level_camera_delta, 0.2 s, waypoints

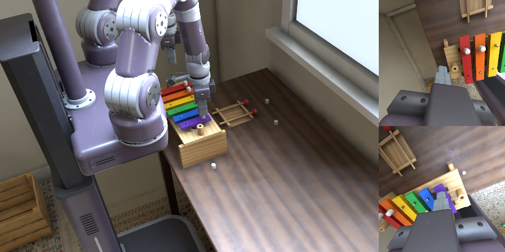R -39 852 1058, 1 100 1, 11 0 -99, 0. L -147 811 1330, 0 100 0, -6 0 -100, 0. Base. Camera 1743, -7 65 76, 100 10 0

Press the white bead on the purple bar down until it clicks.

R500502499500500500500 L501500501500500500500 B500500500
